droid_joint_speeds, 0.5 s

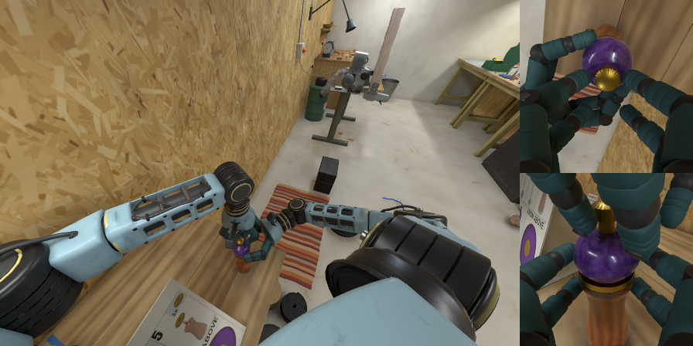R joints -12 59 -24 104 142 -59 -21, 337 -146 129, 7 99 -14, 100 -7 0, 49, tips 19 -32 131, 19 33 131, -19 29 130, -19 -30 131. L joints 85 -11 -92 80 85 -88 -41, 352 -153 187, 0 0 -100, 68 73 -1, 27, tips 19 22 131, 19 -21 131, -19 -21 131, -19 21 131. Torso joints 819. Base. Camera 120 -52 665, 59 -43 -68, -59 -81 0

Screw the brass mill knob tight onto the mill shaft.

[0.00, 0.01, 0.00, 0.01, 0.00, 0.00, 0.00, 0.69, 0.000, 0.000, 0.000, 0.000, 0.000, 0.000, 0.000, 0.000, 0.000, 0.000, 0.000, 0.000, -0.04, 0.15, 0.04, 0.19, -0.06, -0.05, 2.27, 0.76, 0.000, 0.000, 0.000, 0.000, 0.000, 0.000, 0.000, 0.000, 0.000, 0.000, 0.000, 0.000, -0.002, 0.000, 0.000, 0.000]
